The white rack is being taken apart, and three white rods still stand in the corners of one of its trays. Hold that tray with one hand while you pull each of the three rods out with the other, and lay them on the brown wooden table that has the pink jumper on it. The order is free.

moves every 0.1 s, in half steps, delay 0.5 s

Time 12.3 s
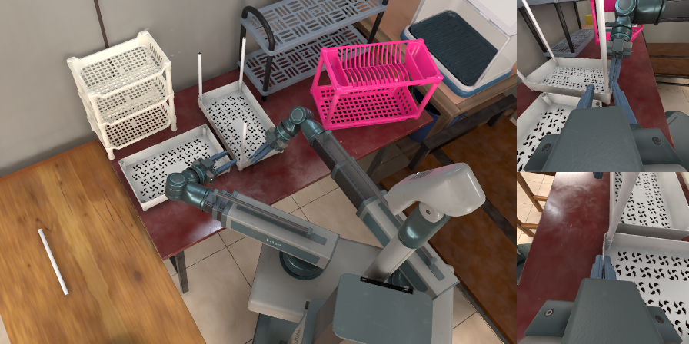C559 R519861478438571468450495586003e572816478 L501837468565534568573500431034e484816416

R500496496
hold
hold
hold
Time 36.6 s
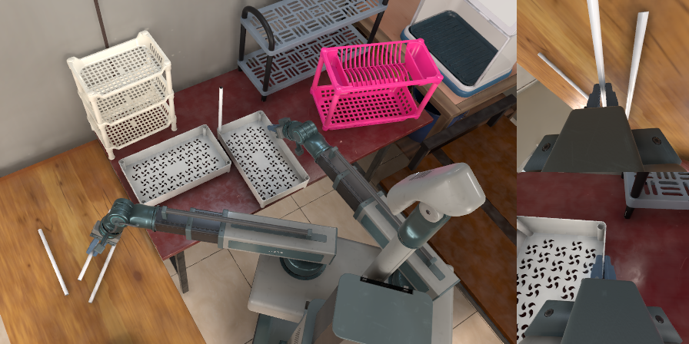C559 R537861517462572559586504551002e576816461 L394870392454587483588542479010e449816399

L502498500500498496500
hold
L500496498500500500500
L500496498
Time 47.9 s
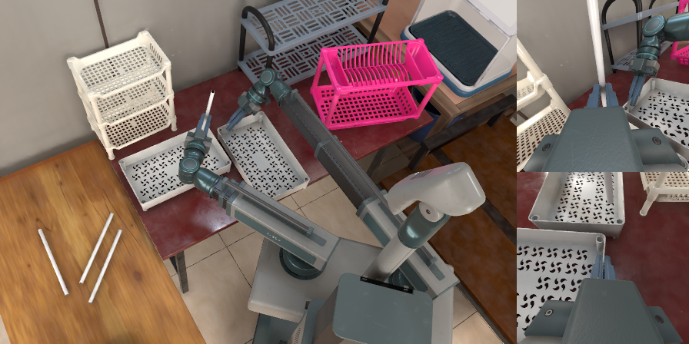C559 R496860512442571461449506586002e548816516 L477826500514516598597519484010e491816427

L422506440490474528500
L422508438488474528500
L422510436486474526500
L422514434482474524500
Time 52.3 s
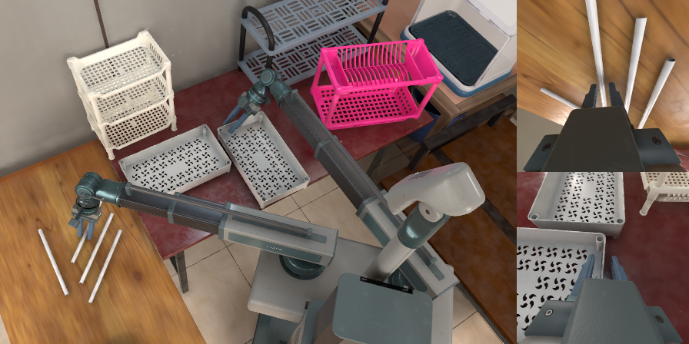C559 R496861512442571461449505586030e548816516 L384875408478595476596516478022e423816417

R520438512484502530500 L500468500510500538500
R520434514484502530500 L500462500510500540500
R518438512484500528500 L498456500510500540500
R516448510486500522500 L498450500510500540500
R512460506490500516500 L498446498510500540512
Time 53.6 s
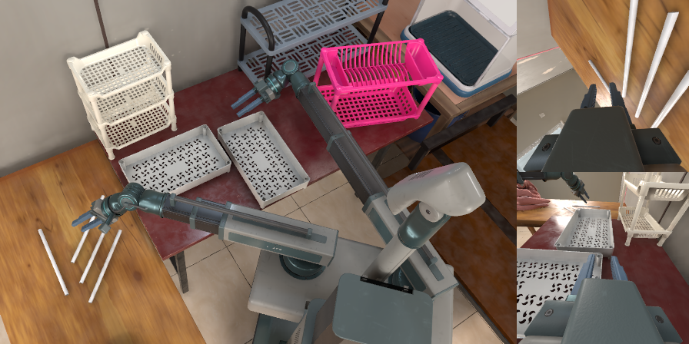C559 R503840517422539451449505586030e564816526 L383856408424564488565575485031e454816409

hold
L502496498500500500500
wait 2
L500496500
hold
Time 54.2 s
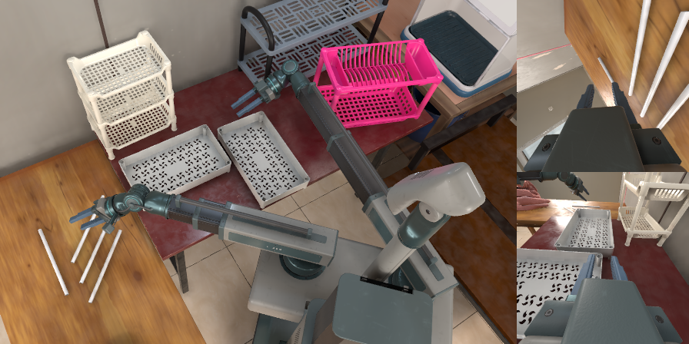C559 R503840517422539451449505586030e564816526 L383852408419558490559580487034e458816409

hold
L502496498
hold
hold
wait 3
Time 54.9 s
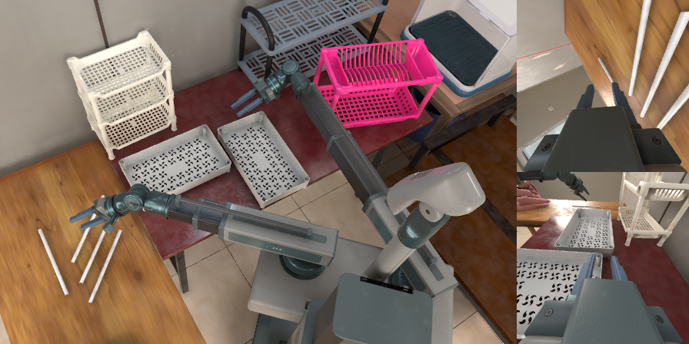C559 R503840517422539451449505586030e564816526 L383852409419558490559580487034e458816409

hold
hold
hold
hold
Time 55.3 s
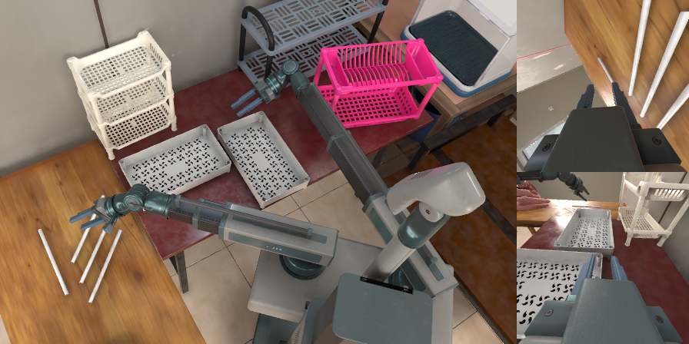C559 R503840517422539451449505586030e564816526 L383852408419558490559580487034e458816409

hold
hold
hold
hold
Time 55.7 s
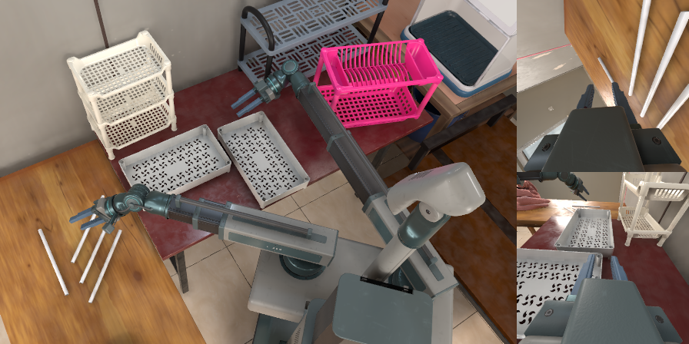C559 R503840517422539451449505586030e564816526 L383852408419558490559580487034e458816409

done
